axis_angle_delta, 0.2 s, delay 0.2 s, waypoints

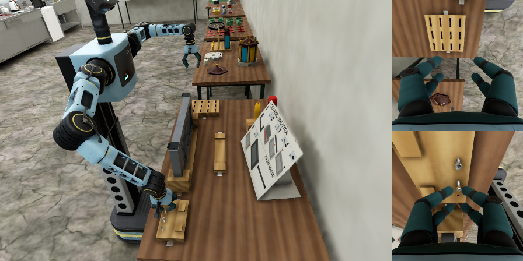R 318 -422 59, 0 30 -95, -100 0 0, 14, tips 19 -15 131, 19 15 131, -19 15 131, -19 -15 131. L 366 459 329, 1 1 -100, -100 -1 -1, 57, tips 18 36 131, 19 -37 131, -19 -36 131, -19 36 131. Base. Camera 562 -1030 892, -11 80 -59, 99 9 -8

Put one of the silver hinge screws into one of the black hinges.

right position: -0.1 -0.1 -0.2; rotation: -0.82 -0.55 -0.17 0.2; gripper: 1.3; thumb: 0.0 0.1 0.1; index: 0.0 0.0 0.0; middle: 0.0 0.0 0.0; ring: 0.0 -0.1 0.1
left position: 0.0 0.0 0.0; gripper: 5.8; thumb: 0.0 0.1 0.0; index: 0.0 -0.1 0.0; middle: 0.0 -0.1 0.0; ring: 0.0 0.0 0.0
base: 0.0 -0.1 0.0
